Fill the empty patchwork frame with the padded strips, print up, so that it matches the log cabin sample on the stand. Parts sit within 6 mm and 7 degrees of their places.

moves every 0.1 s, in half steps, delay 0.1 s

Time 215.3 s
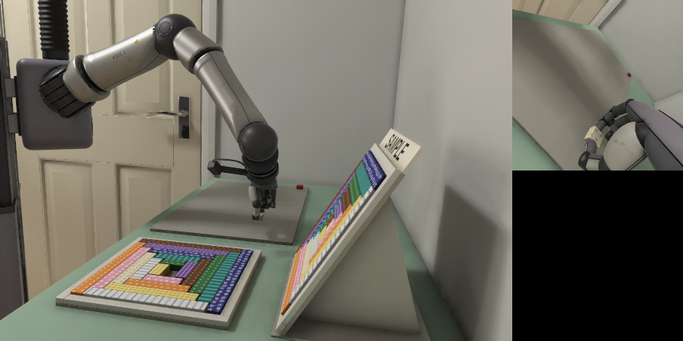C511 R509562454501600500521500598008t515524590i515552592m505537556r491535550e463470463

R423498384e479506434
R423498384e477510437
R423498384e477516437
R421500384e475522435
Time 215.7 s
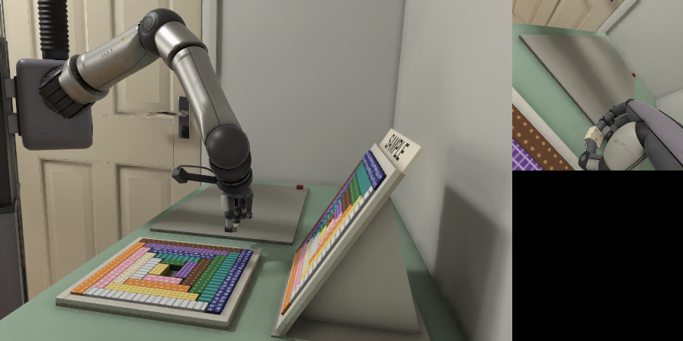C511 R495562432501600500521500598008t515524590i515552592m505537556r491535550e459470452

R421500384
R423500386
R428504393
R436508406
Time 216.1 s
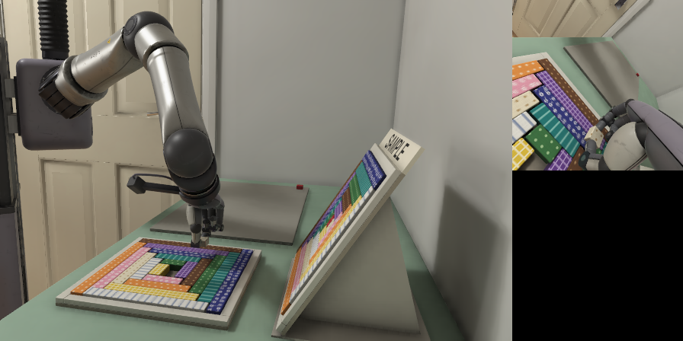C511 R482562413501600500521500598008t515524590i515552592m505537556r491535550e454474442

R452514430
R467516454
R483512476
R490506489498502500500
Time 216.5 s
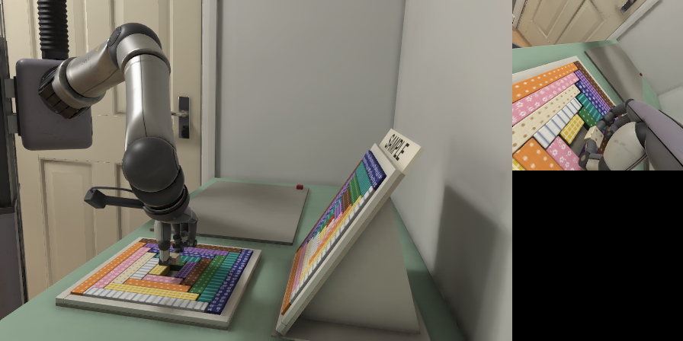C511 R474564400501600500521500598008t515524590i515552592m505537556r491535550e451480434

hold
R498500500
hold
hold
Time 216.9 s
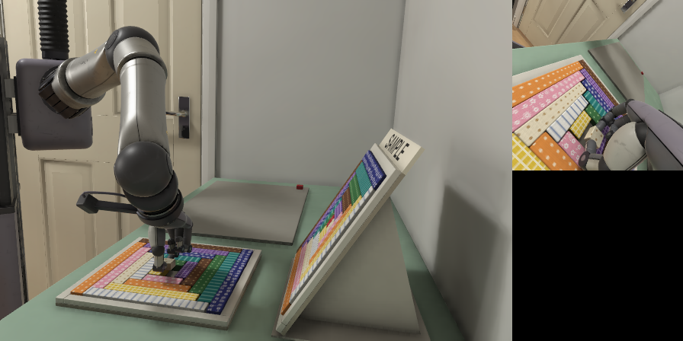C511 R473565398500600500521500598008t515524590i515552592m505537556r491535550e450481433

hold
hold
R501498504
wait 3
R501504504
R503510504
R502514502
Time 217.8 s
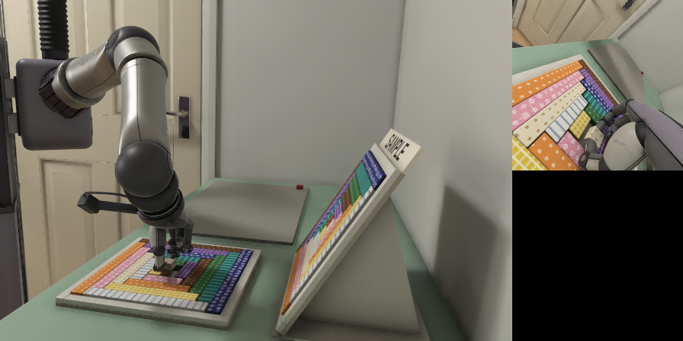C511 R473565398500600500521500598008t515524590i515552592m505537556r491535550e450481433

R500514502
R500510500
R498504498i501497499
Rt500501500i500499500
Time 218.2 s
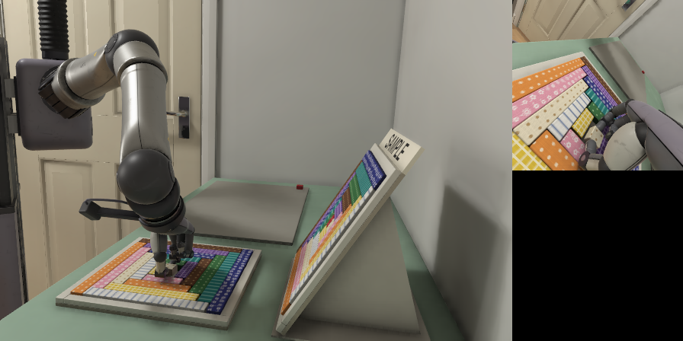C511 R473568398500600500521500598008t515524590i515552592m505537556r491535550e450483432

R498500500t500499500i500501500
Rt500497501i500502500
Rt500496500i500503500
Rt499495501i499504500
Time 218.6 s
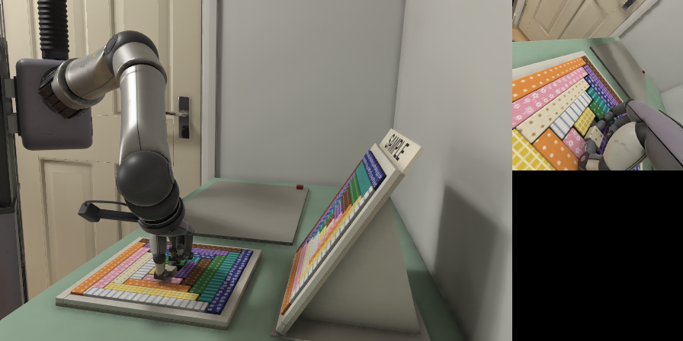C511 R473568398500600500521500598010t515523591i515554592m505537556r491535550e450483432

Rt499496499
Rt499499499i499503499m500500501r500500501
hold
Rt500501500m500500503r500499503
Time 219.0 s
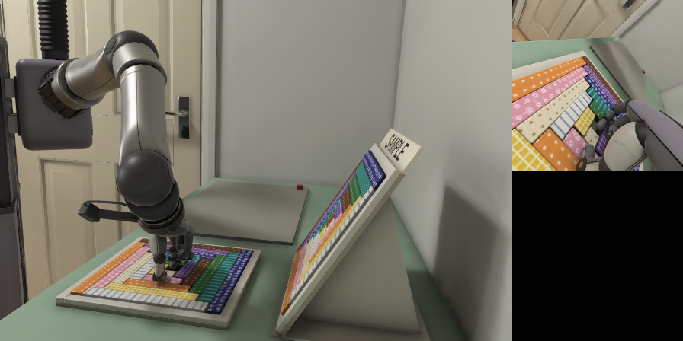C511 R473568398500600500521500598016t514518591i514558592m505537556r491535550e450483432

Rm500500504r500499504
Rm500500504
Rr500500502
Rm500500502r500500501
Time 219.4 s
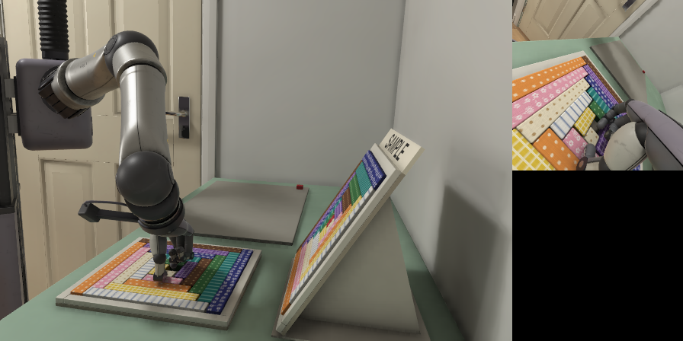C511 R473568398500600500521500598016t514519590i514559592m505537561r492534555e450483432

hold
R500490502
R500474502
R507462519t500499500i500501500e502468516
R519456548499500496500
